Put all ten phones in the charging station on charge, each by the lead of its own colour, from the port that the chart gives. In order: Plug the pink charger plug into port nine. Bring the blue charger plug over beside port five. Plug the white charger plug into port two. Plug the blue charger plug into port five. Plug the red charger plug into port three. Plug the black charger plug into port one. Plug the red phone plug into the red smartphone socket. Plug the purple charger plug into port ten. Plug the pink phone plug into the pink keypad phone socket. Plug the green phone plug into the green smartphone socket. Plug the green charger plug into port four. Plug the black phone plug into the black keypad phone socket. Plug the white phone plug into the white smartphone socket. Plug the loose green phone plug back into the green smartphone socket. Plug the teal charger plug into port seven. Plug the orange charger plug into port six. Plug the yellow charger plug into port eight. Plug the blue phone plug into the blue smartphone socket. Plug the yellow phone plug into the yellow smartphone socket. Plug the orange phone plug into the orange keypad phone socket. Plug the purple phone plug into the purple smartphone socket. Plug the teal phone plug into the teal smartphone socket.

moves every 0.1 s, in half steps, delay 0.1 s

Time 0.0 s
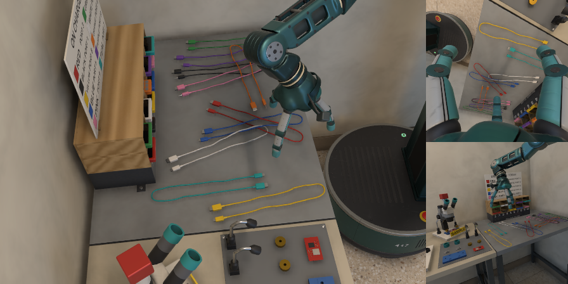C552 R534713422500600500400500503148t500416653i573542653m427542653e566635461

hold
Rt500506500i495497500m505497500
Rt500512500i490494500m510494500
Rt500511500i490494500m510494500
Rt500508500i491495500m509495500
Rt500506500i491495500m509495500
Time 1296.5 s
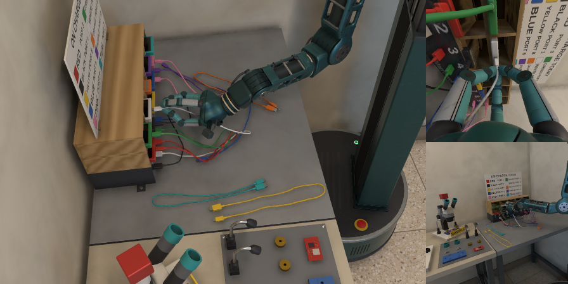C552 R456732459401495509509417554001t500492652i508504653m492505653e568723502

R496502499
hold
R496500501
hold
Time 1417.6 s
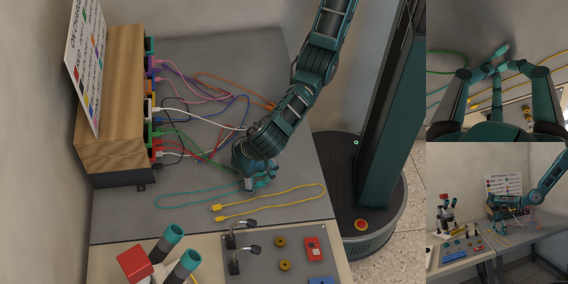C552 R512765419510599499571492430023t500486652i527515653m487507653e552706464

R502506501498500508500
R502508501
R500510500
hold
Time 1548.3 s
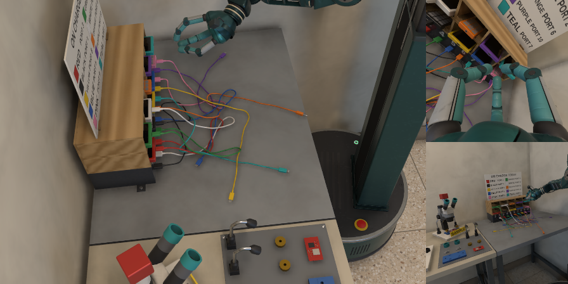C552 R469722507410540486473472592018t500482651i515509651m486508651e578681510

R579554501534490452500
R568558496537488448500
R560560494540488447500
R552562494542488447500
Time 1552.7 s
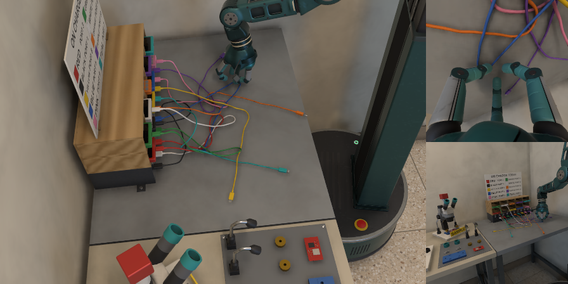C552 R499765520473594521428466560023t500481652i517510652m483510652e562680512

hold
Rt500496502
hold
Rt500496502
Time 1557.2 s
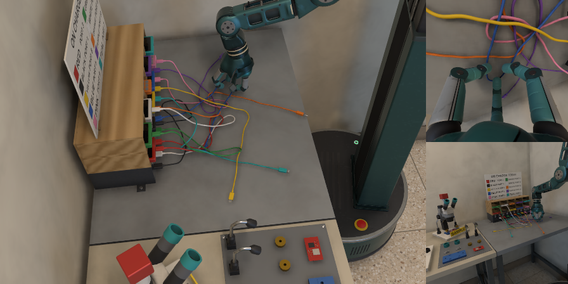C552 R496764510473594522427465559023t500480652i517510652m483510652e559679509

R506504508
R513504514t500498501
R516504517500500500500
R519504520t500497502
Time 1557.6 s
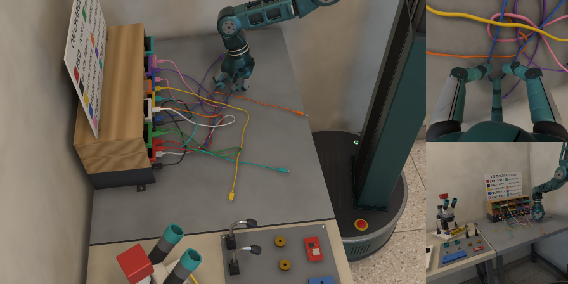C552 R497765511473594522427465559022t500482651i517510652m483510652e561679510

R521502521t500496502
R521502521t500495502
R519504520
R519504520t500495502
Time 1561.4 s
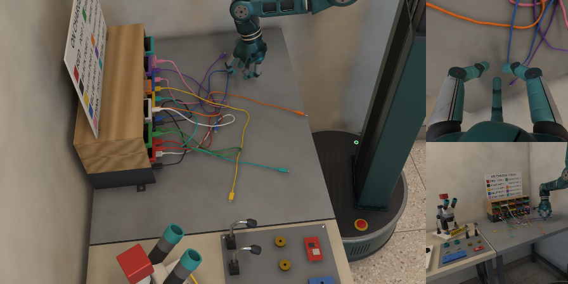C552 R502758515473594522427465559025t500477653i517510652m483510652e569681510

R488498482
hold
Rt500501500
hold
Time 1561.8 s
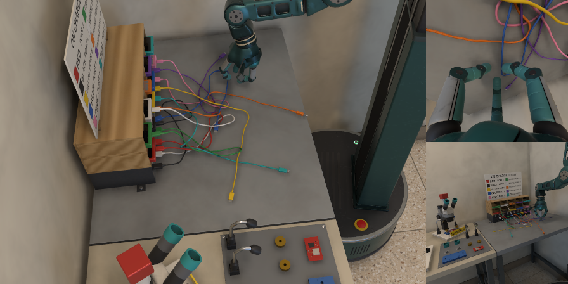C552 R502758514473594522427465559024t500479653i517510652m483510652e568680510

hold
R500500500
R502500501
hold
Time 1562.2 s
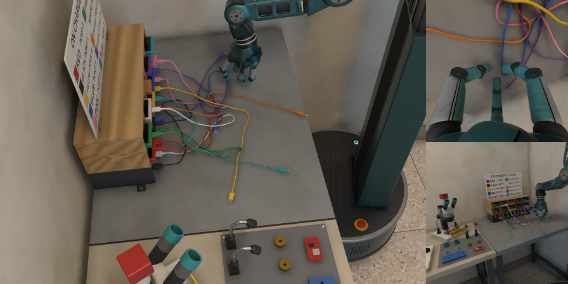C552 R502758514473594522427465559024t500480653i517510652m483510652e568680510

hold
hold
hold
hold
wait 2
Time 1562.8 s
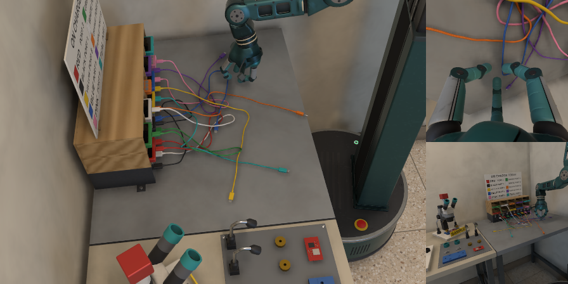C552 R502758514473594522427465559024t500480653i517510652m483510652e568680510

hold
R478508496
R455516489
R446518487498502499500
R450518486
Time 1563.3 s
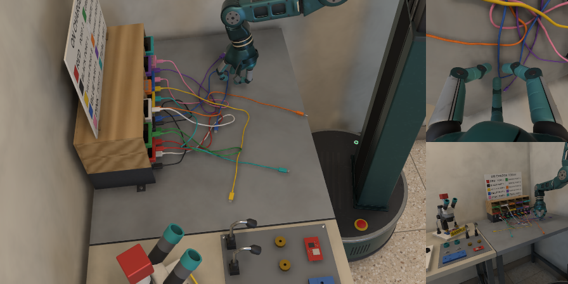C552 R496760513473594522427465559024t500480653i517510652m483510652e559679510

R467516491
R488512497
R502512501
R504512501
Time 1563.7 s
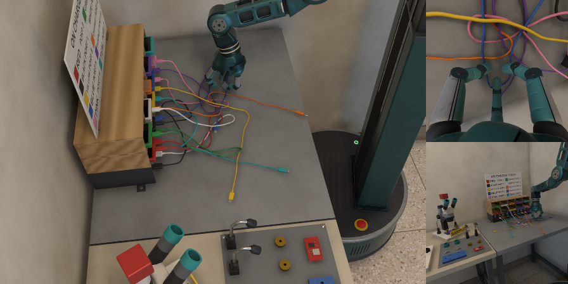C552 R491764511474594521428466560023t500480653i517510652m483510652e553677510

R503508505
R506504510
R510504517
R514502523
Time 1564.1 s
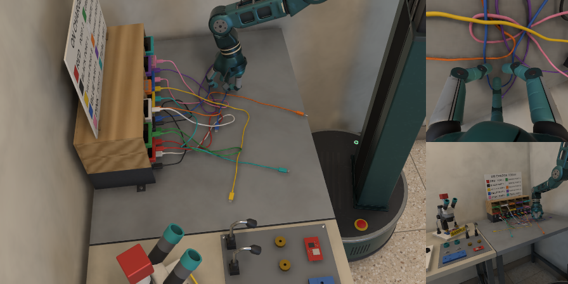C552 R491765512473594521428466560022t500481652i517510652m483510652e554678510

R518502526t500498501
R518502526t500497501
R518502526
R518502526t500497501
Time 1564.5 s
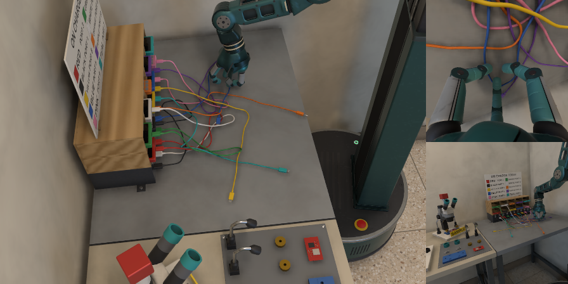C552 R494765517473594521428466560023t500481652i517510652m483510652e557678511

R518504526t500497501
R518502526
R518502526t500496502
R518504526
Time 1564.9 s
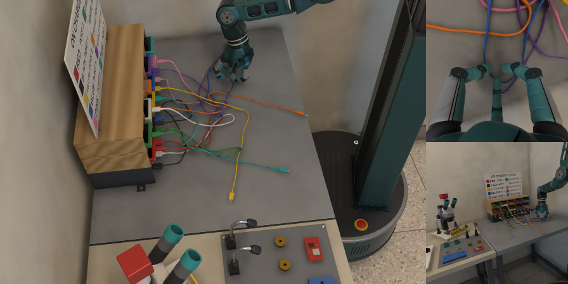C552 R497765522473594521428466560023t500480652i517510652m483510652e560679512

R518504526
R518504526
R514504518
hold
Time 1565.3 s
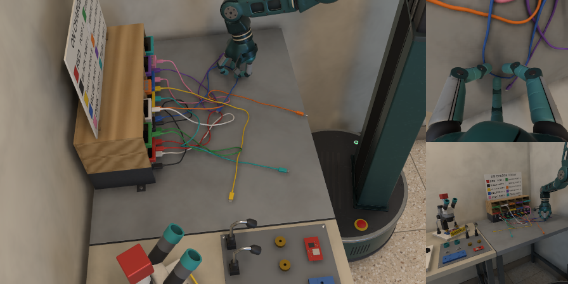C552 R500764527473594521428466560023t500480652i517510652m483510652e563679513

Rt500496501
hold
hold
hold
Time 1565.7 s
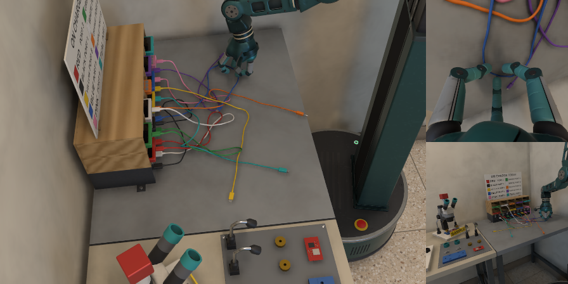C552 R500765527473594521428466560023t500480652i517510652m483510652e563680513

hold
Rt500495502
hold
hold
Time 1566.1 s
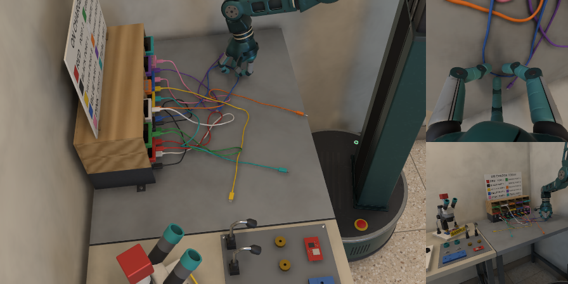C552 R500764527473594521428466560023t500480652i517510652m483510652e563680513

R508504508
R511504513
R514504516
R514504518
R514504518t500496502
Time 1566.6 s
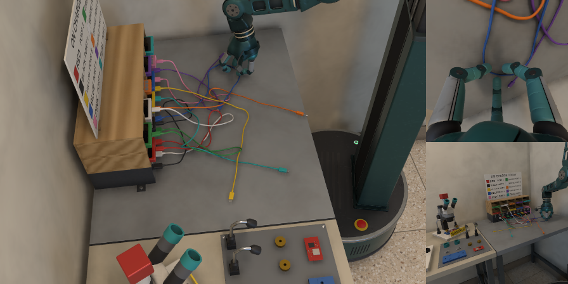C552 R502764529473594521428466560023t500480652i517510652m483510652e564680514

R514504518
R514504518
R512504518t500496502
hold
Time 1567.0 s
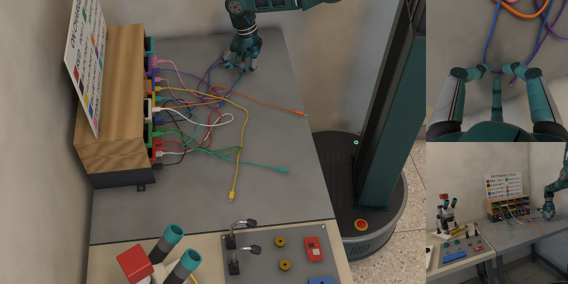C552 R503764532473594521428466560024t500479652i517510652m483510652e565680514

R507504506t500496502
hold
hold
hold
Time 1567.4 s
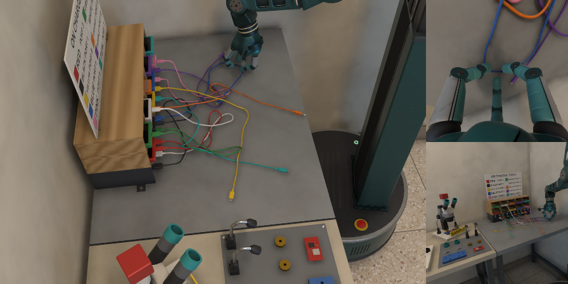C552 R504764533473594521428466560024t500479653i517510652m483510652e565680514

hold
hold
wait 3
R502504499
R501500496
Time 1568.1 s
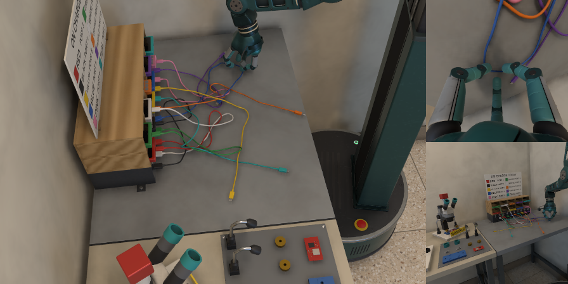C552 R504764533473594521428466560024t500479653i517510652m483510652e565680514

R499492496t500496501
R499482496
R494472486t500500499
R485466473t500503499
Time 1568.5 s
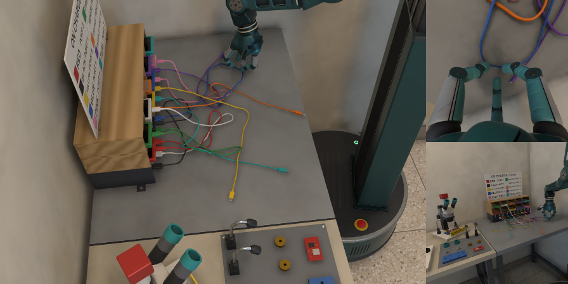C552 R503761532474594521428466560026t500476654i517510652m483510652e566680513

R474470453t500503499
R464480436
R459490424
R456496419
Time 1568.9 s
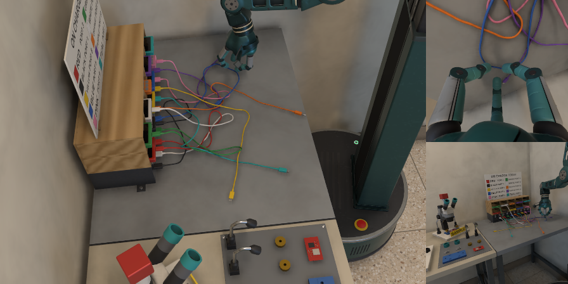C552 R497756519474594522428466560024t500479653i517510652m483510652e563680511

R462498429t500501500
R472500446
R485500471
hold
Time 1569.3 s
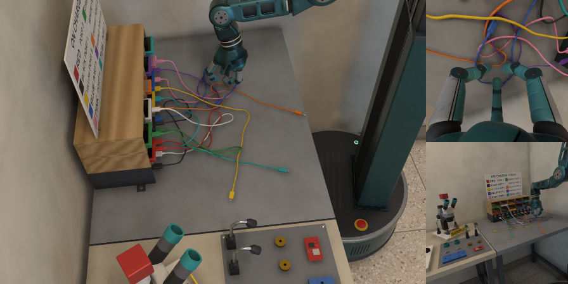C552 R490756508474594522428466560023t500480653i517510652m483510652e556678509

hold
hold
R500500500
hold
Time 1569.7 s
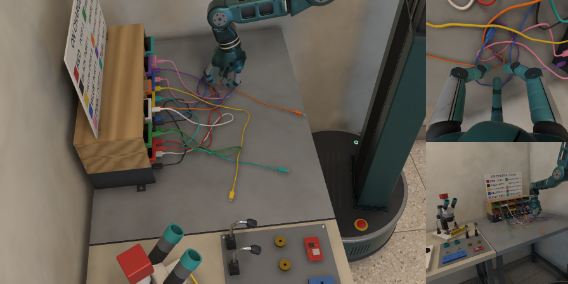C552 R490756507474594521428466560023t500480653i517510652m483510652e556678509

hold
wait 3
R511508512
R523516521
R530520525
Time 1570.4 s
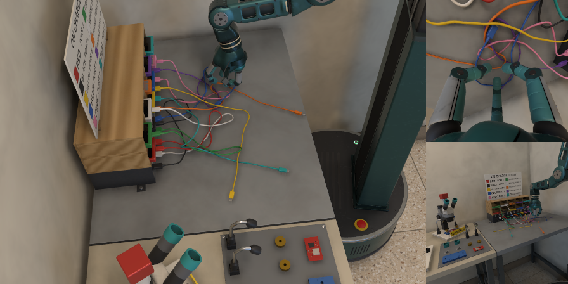C552 R493758509474594521428466560023t500480653i517510652m483510652e558679509

R530520525502500501500
R530520525
R526518524
R517516515
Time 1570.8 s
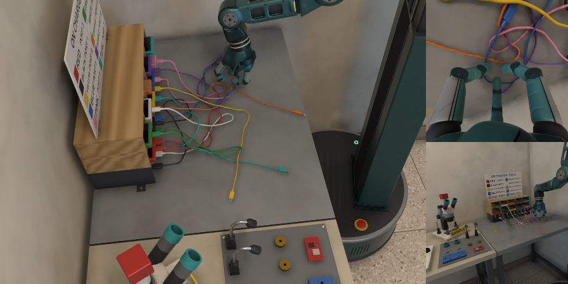C552 R499762515473594522428466560023t500480653i517510652m483510652e564680510

R505514505
R500514500
R500512500
R503508505
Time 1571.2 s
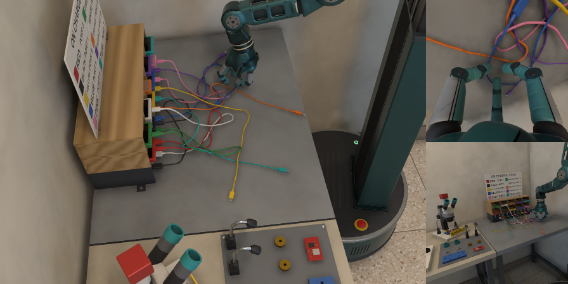C552 R500764515474594522428466560022t500481652i517510652m483510652e563680511

R504504509
R508504517t500498501
R511504522t500497501
R514504523t500496501
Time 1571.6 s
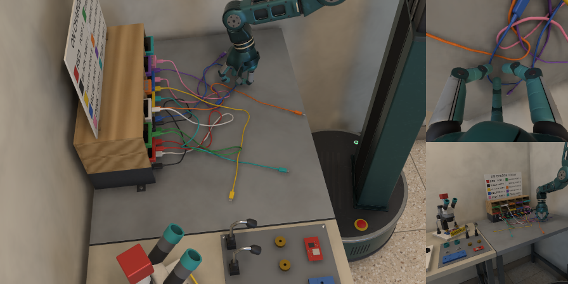C552 R501764518473594522428466560022t500482652i517510652m483510652e565680511

R517504521
R517504521t500495502
R515502521
R515502521t500494503
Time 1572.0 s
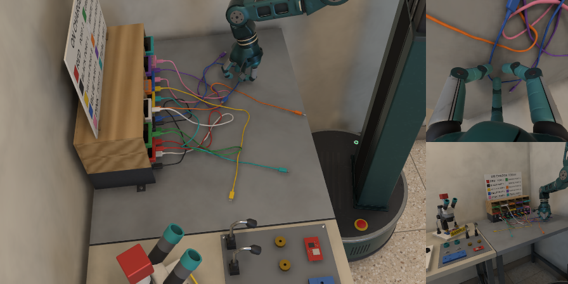C552 R503764522473594522428465560022t500482651i517510652m483510652e567680512

R515504521
R516504523
R516504523t500494502
R516506523
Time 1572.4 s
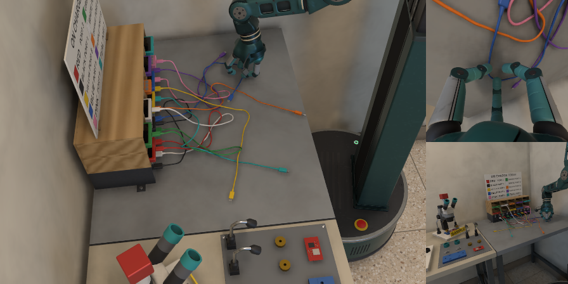C552 R506764526473594521428466560023t500481652i517510652m483510652e569681512

R515506521
R517504521
R515504521
R510506515
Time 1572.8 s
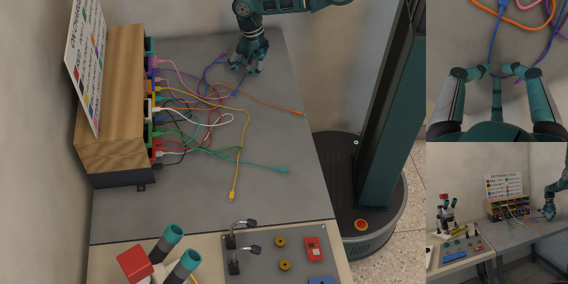C552 R508764530473594521428465560023t500480652i517510652m483510652e571681512

hold
Rt500494503
hold
hold
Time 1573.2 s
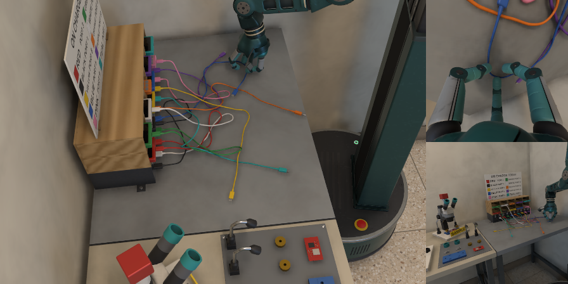C552 R508764531473594521428466560023t500480653i517510652m483510652e571681512

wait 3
Rt500494502
R505506504
R506506510
R505506518
R504506524
R504506524
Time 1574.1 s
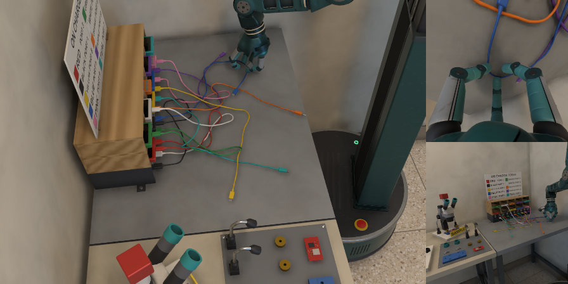C552 R509764532473594521428466560024t500479653i517510652m483510652e570681513

R503506526
R501508525
R500506529t500496502
R497506532
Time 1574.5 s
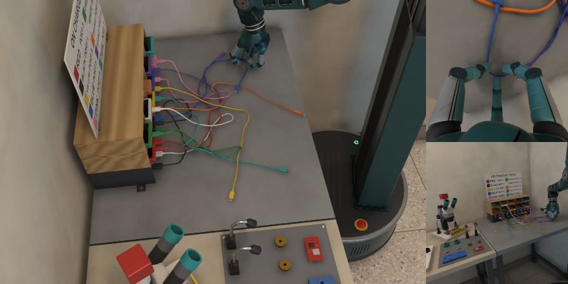C552 R509764537473594521428466560024t500479653i517510652m483510652e569680514

R497508534
R497508534
R496506536t500497502
R494506536
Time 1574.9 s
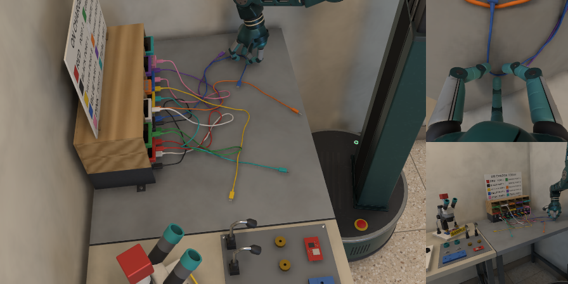C552 R509764542473594521428466560024t500479653i517510652m483510652e566680516

R494508536t500497501
R494508536t500497501
R496506536t500497501
R496506536
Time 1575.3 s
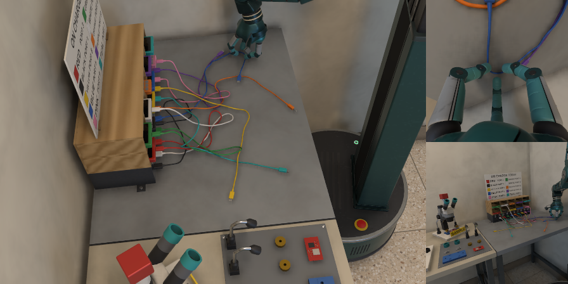C552 R508764549474594521427466560024t500479653i517510652m483510652e563679519

R494506536t500498501
R495506534
R496504520
R498498506
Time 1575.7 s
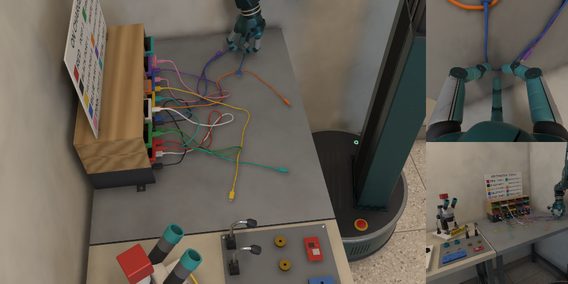C552 R507764555474594521428466560024t500479652i517510652m483510652e561678521

R500490500
R501482496
R497468481t500501500
R496458463t500502499
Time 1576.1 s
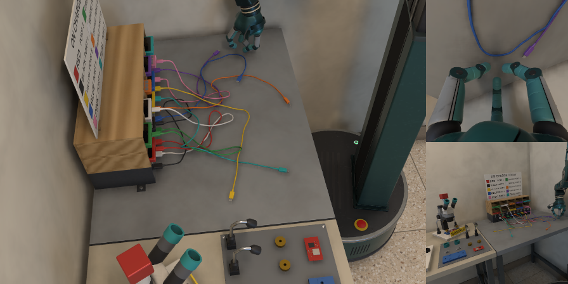C552 R507761554474594522428466560025t500477653i517510652m483510652e563679519

R497468468t500502499
hold
hold
hold
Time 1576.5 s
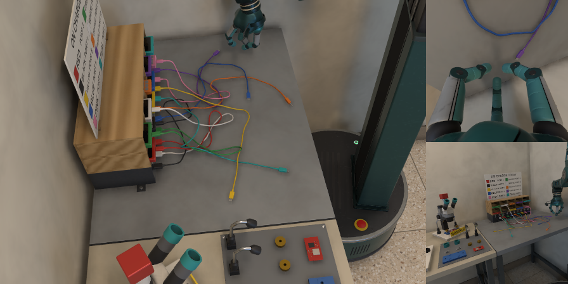C552 R506756549474594522428466560024t500479653i517510652m483510652e565680517

hold
hold
hold
hold
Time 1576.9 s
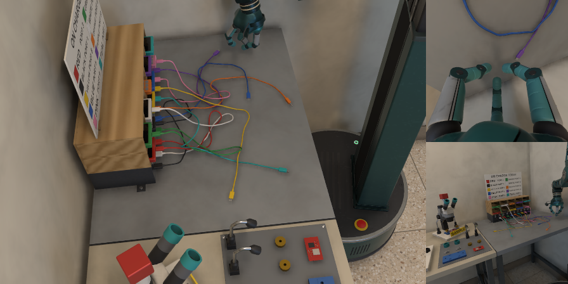C552 R506756550473594522428466560024t500479653i517510652m483510652e565680517

hold
hold
hold
R501486482500490500500t500505500i497498501m503498501
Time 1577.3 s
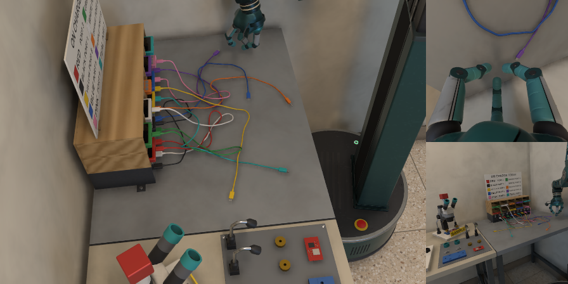C552 R506756550473594522428466560024t500479653i517510652m483510652e565680517

R502474463501480502500
R503478445499462502500t500505500i496498500m504498500
R506492435496448501500t500503499i496497498m505497498
R504500435494440498500t500507497i490494495m510494495
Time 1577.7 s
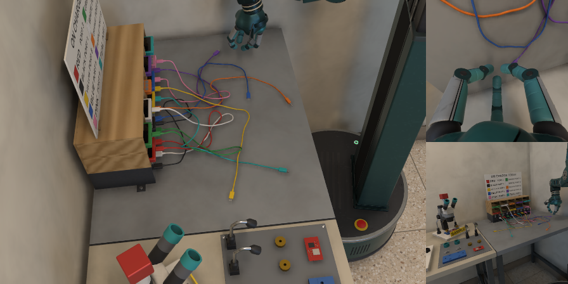C552 R507752537467594511413465535012t500486652i512507652m488507652e570681513

R502502440493438496500t500501500i499500500m501500500
R501504444492438492500t500498501
R501506444491440489500
R501504444489440488500
